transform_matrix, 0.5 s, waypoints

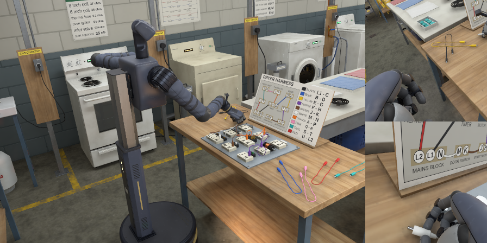R 664 -70 -6, 26 21 -94, 61 -80 0, 0, tips 17 34 106, 20 56 108, 6 44 65, -10 40 59, -21 40 53. L 320 432 271, -6 -33 -94, -99 17 0, 13, tips 17 -27 106, 18 -67 108, 6 -44 74, -10 -40 66, -21 -39 60. Base. Camera -594 -1679 865, 42 82 -38, 87 -49 -8
right matrix: 0.751 0.605 0.263 0.664 0.569 -0.796 0.206 -0.070 0.334 -0.005 -0.943 -0.006; gripper: 0.000; thumb: 0.017 0.034 0.106; index: 0.020 0.056 0.108; middle: 0.006 0.044 0.065; ring: -0.010 0.040 0.059; little: -0.021 0.040 0.053
left matrix: -0.158 -0.986 -0.058 0.320 -0.928 0.169 -0.333 0.432 0.338 0.001 -0.941 0.271; gripper: 0.013; thumb: 0.017 -0.027 0.106; index: 0.018 -0.067 0.108; middle: 0.006 -0.044 0.074; ring: -0.010 -0.040 0.066; little: -0.021 -0.039 0.060
base: 0.000 0.000 0.000

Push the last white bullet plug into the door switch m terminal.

right matrix: 0.691 0.719 0.071 0.622 0.715 -0.695 0.073 -0.112 0.102 0.000 -0.995 0.088; thumb: 0.020 0.050 0.097; index: 0.021 0.042 0.098; middle: 0.006 0.045 0.063; ring: -0.010 0.042 0.056; little: -0.021 0.041 0.052
left ring: -0.010 -0.040 0.065; little: -0.021 -0.039 0.059
